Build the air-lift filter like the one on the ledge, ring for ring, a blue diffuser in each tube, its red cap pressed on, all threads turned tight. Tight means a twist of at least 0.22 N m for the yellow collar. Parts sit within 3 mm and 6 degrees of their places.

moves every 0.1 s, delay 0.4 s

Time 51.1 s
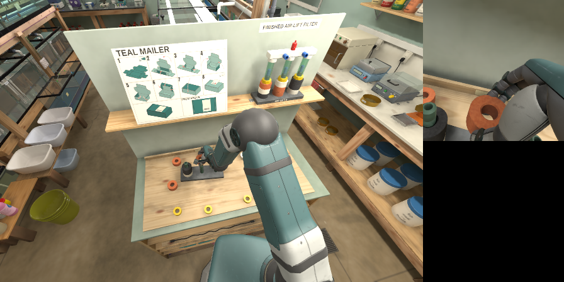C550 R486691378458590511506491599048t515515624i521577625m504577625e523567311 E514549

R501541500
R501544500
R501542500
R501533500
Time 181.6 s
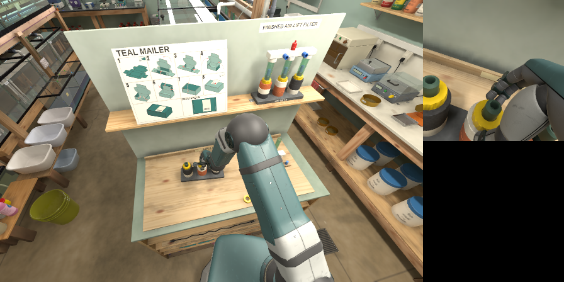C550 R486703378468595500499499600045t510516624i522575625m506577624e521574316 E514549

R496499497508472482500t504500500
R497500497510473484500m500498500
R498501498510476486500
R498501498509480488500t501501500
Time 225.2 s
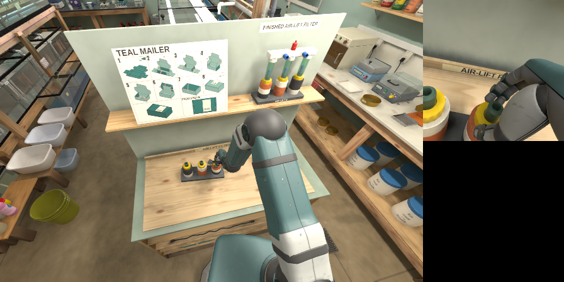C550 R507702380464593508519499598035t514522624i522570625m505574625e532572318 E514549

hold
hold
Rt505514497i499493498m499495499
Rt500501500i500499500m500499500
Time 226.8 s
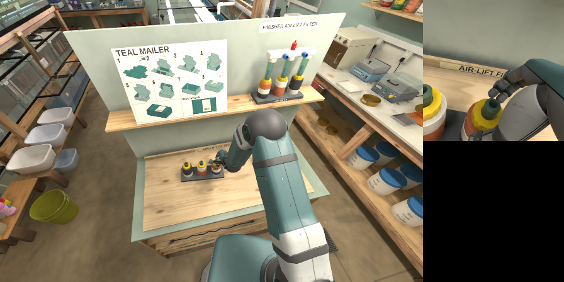C550 R507703380464593507520500598056t515512625i521582625m504584625e532573318 E514549

R534495503500502496500
R521499502
R507500500
R501501500
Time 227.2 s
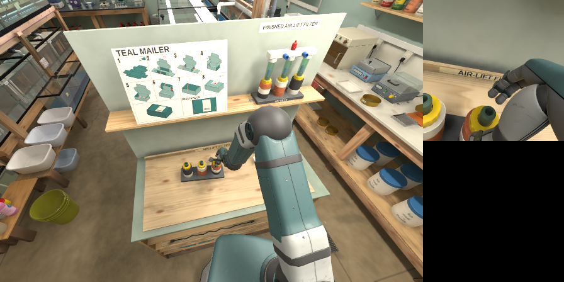C550 R509697380464593508520500598055t515512625i521581625m504582625e534568315 E514549

R501501500500500500500
R511502502500501499500t500510500i500489500m500489500
R530504503500502496500t500512500i500488500m500488500
R546507504499503494500t500511500i500489500m500488500
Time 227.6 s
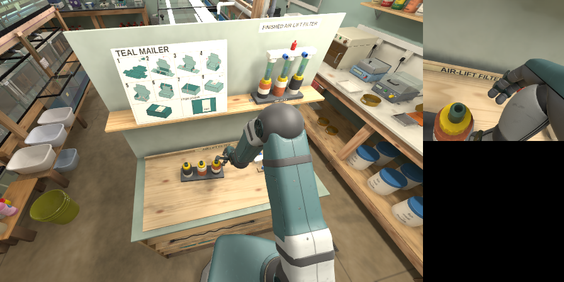C550 R517696381468594508522499597055t515512625i521581625m504582625e538566315 E514549

R553508504499504494500t500504500m500495500
R554509505499504494500i500499500m499500500
R554509505499503493500t500505499i500495499m500498500
R554509505498503493500t500502500i500499500m500499500
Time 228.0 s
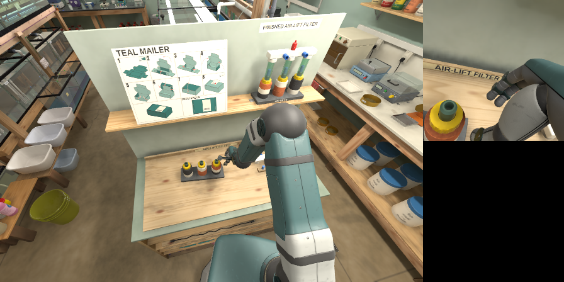C550 R526697382471595509524498597036t515521625i521572626m504572625e543567316 E514549

R555509505498503494500t500506499i500496499m500497499
R555510505498503494500t500499500i500502500m500500499
R555510505498503494500t500499500m500501500
R555509505497502494500m500501501
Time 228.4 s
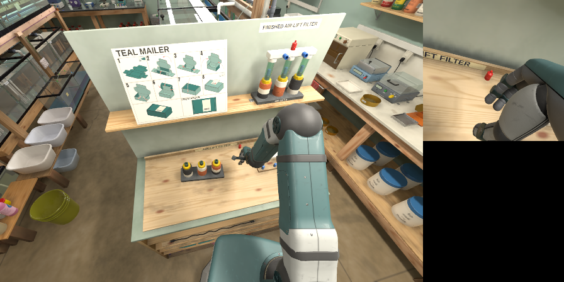C550 R545701384479597509528498596030t515524625i521569625m504570625e551569318 E514549

R555509504497502494500
R554509504497502494500
R552510504497502495500
R546509504498501495500
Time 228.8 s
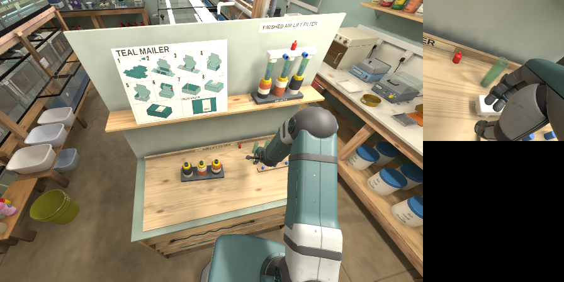C550 R567705386488599506532498595027t515526624i521567625m504568625e562573320 E514549

R537507503498501496500
R525504501
R513501500
R504500500500500499500
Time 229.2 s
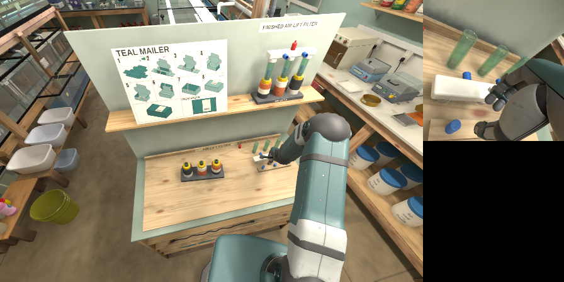C550 R589709388496600502535500594028t515525624i521568625m504568626e572578320 E514549

hold
hold
R499508501
R498516503500499500500
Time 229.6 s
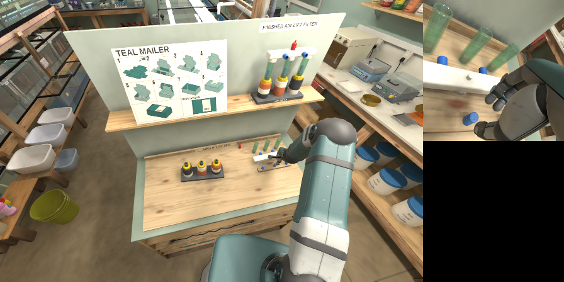C550 R600711389500600500536500593028t515525624i521568625m504568626e578582320 E514549

R498522504
R498521503
R499518501
R500514500
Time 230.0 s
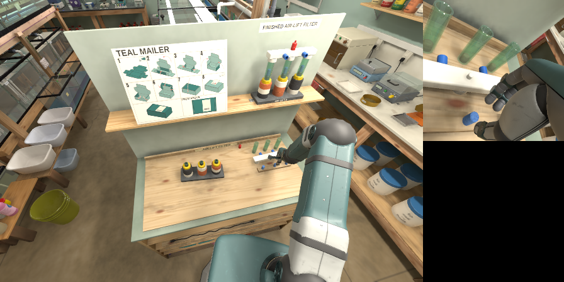C550 R600714390500600500535500594028t515525624i521568625m504568626e578584322 E514549

R500508500
hold
hold
hold
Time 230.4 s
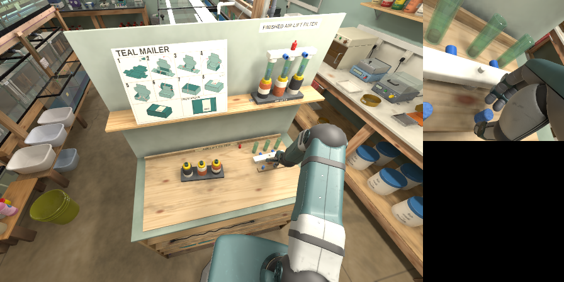C550 R599721390500600500535500594028t515525624i521568625m504568626e578590324 E514549

Rt500505500i500496500m500494500
hold
Rt500505500i500496500m500494500
Rt500504500i500496500m500494499
Rt500504500i500496500m500494500
Rt500504500i500496500m500495500
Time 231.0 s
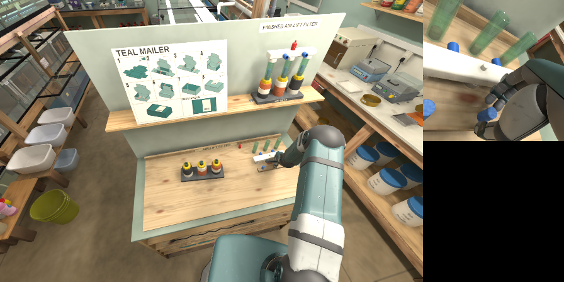C550 R599723390500600500535500594027t515526624i521568625m504568626e579592324 E514549

Rt500504500i500496500m500495500
Rt500499500i500496500m500499500
Ri500496500
Rt500502499i499500500m500498499
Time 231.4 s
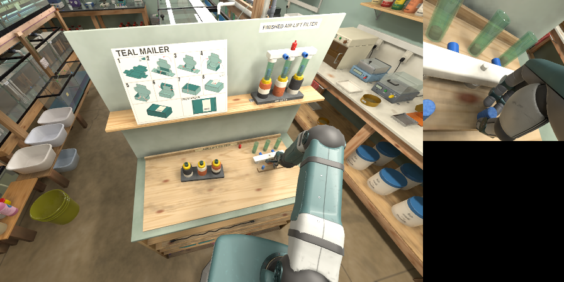C550 R599723390500600500535500594013t515532624i521562625m504559625e579592324 E514549

Rt500508498i500499499m500497499
Rt500509498i500499499
R500496500i500498499
R500487500i500497499m500497498
